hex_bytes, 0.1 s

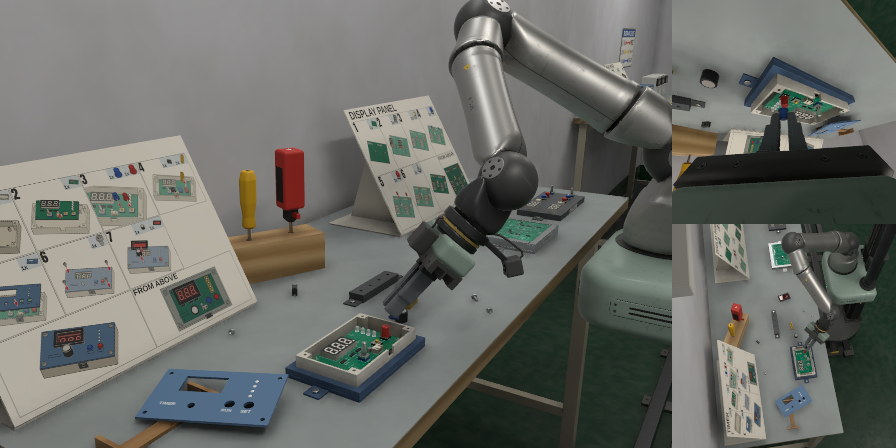R 79 353 816, -65 76 -3, 6 1 -100, 9. Base. Camera 422, 0 28 96, 100 0 0

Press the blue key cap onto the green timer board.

7D384485C7A08037AEFEF800800800
